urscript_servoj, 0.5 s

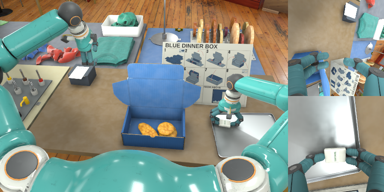R joints 90 70 -89 83 98 -68 -49, 539 -341 8, 0 2 -100, 17 98 2, 47, tips 0 -34 133, 12 30 130, -12 30 131. L joints 114 70 -65 96 89 -90 -130, 573 210 339, 45 -3 -89, 89 -3 45, 32, tips 0 25 129, 12 -24 131, -12 -24 130. Torso joints 450. Base. Camera -196 -77 805, 75 10 -65, 9 -99 -5
servoj([1.5747, 1.2214, -1.5520, 1.4409, 1.7076, -1.1886, -0.8618]) # right
rq_move(160) # right
set_thumb([0.000, -0.034, 0.133]) # right
set_index([0.012, 0.030, 0.130]) # right
set_middle([-0.012, 0.030, 0.131]) # right
servoj([1.9839, 1.2198, -1.1355, 1.6741, 1.5589, -1.5685, -2.2607]) # left
rq_move(190) # left
set_thumb([0.000, 0.025, 0.129]) # left
set_index([0.012, -0.024, 0.131]) # left
set_middle([-0.012, -0.024, 0.130]) # left
set_torso([0.450])
set_base([0.000, 0.000, 0.0000])

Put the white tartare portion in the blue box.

servoj([1.6096, 1.2515, -1.5333, 1.4754, 1.7166, -1.2368, -0.8426]) # right
rq_move(198) # right
set_thumb([0.000, -0.027, 0.129]) # right
set_index([0.012, 0.025, 0.129]) # right
set_middle([-0.012, 0.025, 0.130]) # right
servoj([1.9847, 1.2208, -1.1348, 1.6756, 1.5593, -1.5691, -2.2600]) # left
set_thumb([0.000, 0.026, 0.130]) # left
set_middle([-0.012, -0.023, 0.130]) # left
set_base([0.000, 0.000, 0.0001])
